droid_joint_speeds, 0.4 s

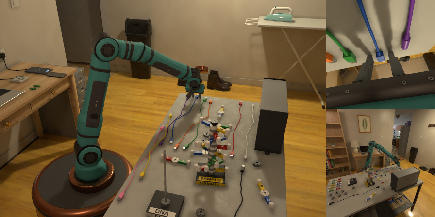R joints -42 11 110 39 42 -74, 546 562 17, -1 55 -83, -100 -1 0, 35. Base. Camera 917 -1151 897, -29 82 -49, 95 32 -2

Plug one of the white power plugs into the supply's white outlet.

[0.03, -0.01, -0.06, -0.03, 0.05, 0.05, 0.68, 0.000, 0.000, 0.000]
